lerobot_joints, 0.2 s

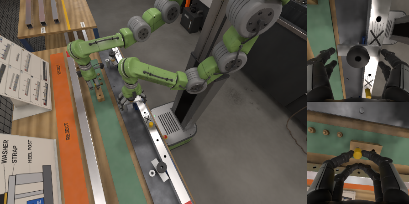R joints -7 22 32 37 37 -112 -57, 605 -135 58, 0 0 -100, -18 98 0, 14, tips 19 -15 146, 18 15 146, -18 6 146, -18 -4 146. L joints -19 -6 27 91 121 147 140, 435 75 84, 0 0 -100, -100 0 0, 112, tips 18 64 147, 18 -64 147, -18 -64 147, -18 64 147. Torso joints 843. Base. Camera 560 504 752, -29 -48 -83, -91 41 8
{"right_j1.pos": -6.7, "right_j2.pos": 22.2, "right_j3.pos": 31.9, "right_j4.pos": 37.5, "right_j5.pos": 36.5, "right_j6.pos": -111.7, "right_j7.pos": -57.3, "right_grip.pos": 11, "right_thumb_x.pos": 18.7, "right_thumb_y.pos": -15.1, "right_thumb_z.pos": 145.9, "right_index_x.pos": 18.4, "right_index_y.pos": 15.0, "right_index_z.pos": 146.1, "right_middle_x.pos": -18.4, "right_middle_y.pos": 6.2, "right_middle_z.pos": 145.6, "right_ring_x.pos": -18.4, "right_ring_y.pos": -4.3, "right_ring_z.pos": 145.6, "left_j1.pos": -19.1, "left_j2.pos": -6.0, "left_j3.pos": 27.2, "left_j4.pos": 91.3, "left_j5.pos": 120.7, "left_j6.pos": 147.0, "left_j7.pos": 139.8, "left_grip.pos": 89, "left_thumb_x.pos": 18.4, "left_thumb_y.pos": 64.2, "left_thumb_z.pos": 146.5, "left_index_x.pos": 18.4, "left_index_y.pos": -63.6, "left_index_z.pos": 146.6, "left_middle_x.pos": -18.4, "left_middle_y.pos": -64.2, "left_middle_z.pos": 146.6, "left_ring_x.pos": -18.4, "left_ring_y.pos": 64.2, "left_ring_z.pos": 146.7, "t1.pos": 842.8, "forward.pos": 0.0, "left.pos": 0.0, "turn_left.pos": 0.0}

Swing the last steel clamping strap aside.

{"right_j1.pos": -6.7, "right_j2.pos": 22.2, "right_j3.pos": 31.8, "right_j4.pos": 37.5, "right_j5.pos": 36.5, "right_j6.pos": -111.5, "right_j7.pos": -57.3, "right_grip.pos": 0, "right_thumb_x.pos": 18.7, "right_thumb_y.pos": -5.6, "right_thumb_z.pos": 141.6, "right_index_x.pos": 18.4, "right_index_y.pos": 1.5, "right_index_z.pos": 141.1, "right_middle_x.pos": -18.4, "right_middle_y.pos": -6.3, "right_middle_z.pos": 139.1, "right_ring_x.pos": -18.4, "right_ring_y.pos": 8.7, "right_ring_z.pos": 139.1, "left_j1.pos": -19.2, "left_j2.pos": -5.9, "left_j3.pos": 27.0, "left_j4.pos": 91.3, "left_j5.pos": 120.8, "left_j6.pos": 146.7, "left_j7.pos": 140.0, "left_grip.pos": 85, "left_thumb_x.pos": 18.4, "left_thumb_y.pos": 59.2, "left_thumb_z.pos": 146.5, "left_index_x.pos": 18.4, "left_index_y.pos": -60.1, "left_index_z.pos": 146.6, "left_middle_x.pos": -18.4, "left_middle_y.pos": -61.1, "left_middle_z.pos": 146.7, "left_ring_x.pos": -18.4, "left_ring_y.pos": 61.2, "left_ring_z.pos": 146.7, "t1.pos": 842.7, "forward.pos": 0.2, "left.pos": 0.2, "turn_left.pos": 0.0}
